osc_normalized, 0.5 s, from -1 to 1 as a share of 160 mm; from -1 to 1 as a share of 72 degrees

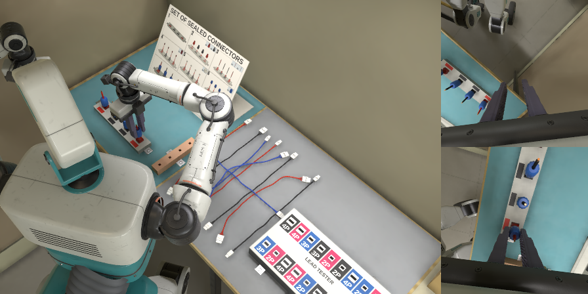R 424 41 71, 0 0 -100, 90 -44 0, 24. L 371 311 194, 0 0 -100, -33 94 0, 34. Base. Camera -412 -464 1278, 57 15 -81, 26 -97 0

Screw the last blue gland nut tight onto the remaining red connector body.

[-0.001, 0.000, -0.078, 0.000, 0.000, 0.000, 0.75, 0.000, 0.000, 0.000, 0.000, 0.000, 0.000, 0.46, 0.000, 0.000, 0.000]
